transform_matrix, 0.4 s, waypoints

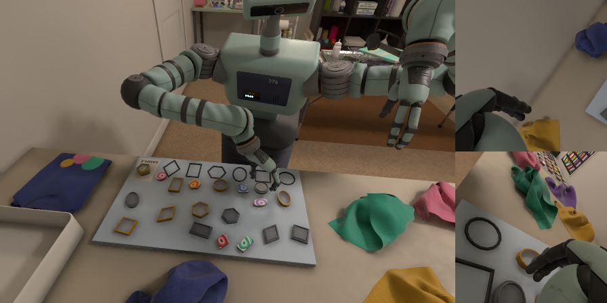R 456 72 51, 0 0 -100, 32 95 0, 53, tips 12 7 105, 18 72 106, 3 72 105. L 480 292 306, 0 0 -100, -100 0 0, 81, tips 13 10 103, 18 -89 104, 3 -90 105. Base. Camera 925 90 560, -73 -20 -66, -28 96 2
right matrix: -0.948 0.318 -0.001 0.456 0.318 0.948 0.001 0.072 0.002 0.001 -1.000 0.051; gripper: 0.053; thumb: 0.012 0.007 0.105; index: 0.018 0.072 0.106; middle: 0.003 0.072 0.105
left matrix: 0.001 -1.000 -0.002 0.480 -1.000 -0.001 -0.002 0.292 0.002 0.002 -1.000 0.306; gripper: 0.081; thumb: 0.013 0.010 0.103; index: 0.018 -0.089 0.104; middle: 0.003 -0.090 0.105
base: 0.000 0.000 0.000

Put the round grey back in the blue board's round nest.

right matrix: -0.951 0.310 0.002 0.457 0.310 0.951 0.008 0.073 0.001 0.008 -1.000 0.026; thumb: 0.012 0.006 0.105; index: 0.018 0.073 0.106; middle: 0.003 0.073 0.105
left matrix: 0.001 -1.000 -0.003 0.480 -1.000 -0.001 -0.002 0.292 0.002 0.003 -1.000 0.306
